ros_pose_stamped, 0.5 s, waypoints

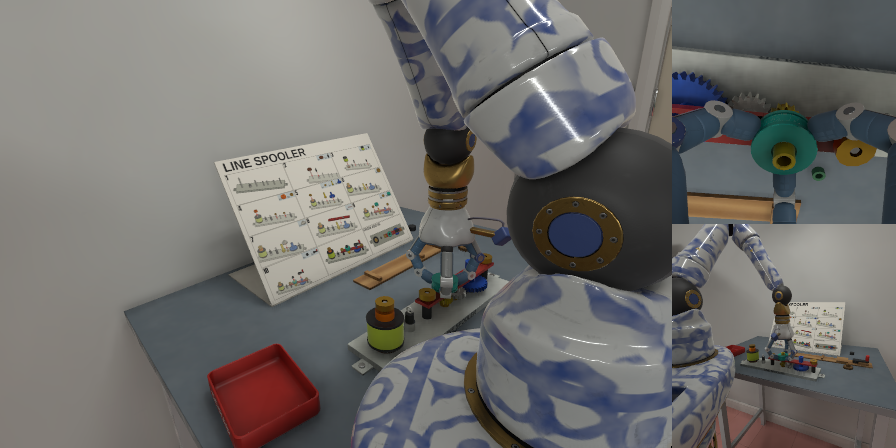R 210 -282 848, 0 0 -100, 74 67 0, 38, tips 0 -27 133, 23 14 132, -23 14 132. Base. Camera 110 297 1185, 43 -83 -35, -90 -43 -8
pose: {position: {x: 0.2096, y: -0.2822, z: 0.8476}, orientation: {x: 0.404, y: 0.915, z: 0.000, w: 0.003}}
gripper: {position: 0.0376}
thumb: {thumb_x: 0.0000, thumb_y: -0.0268, thumb_z: 0.1327}
index: {index_x: 0.0231, index_y: 0.0138, index_z: 0.1318}
middle: {middle_x: -0.0229, middle_y: 0.0137, middle_z: 0.1321}
base: {forward: 0.0000, left: 0.0000, turn_left: 0.000}

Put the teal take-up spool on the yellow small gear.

pose: {position: {x: 0.2095, y: -0.2823, z: 0.8558}, orientation: {x: 0.404, y: 0.915, z: 0.000, w: 0.003}}
gripper: {position: 0.0432}
thumb: {thumb_x: 0.0000, thumb_y: -0.0299, thumb_z: 0.1327}
index: {index_x: 0.0261, index_y: 0.0154, index_z: 0.1321}
middle: {middle_x: -0.0255, middle_y: 0.0153, middle_z: 0.1324}
base: {forward: 0.0001, left: 0.0000, turn_left: 0.000}
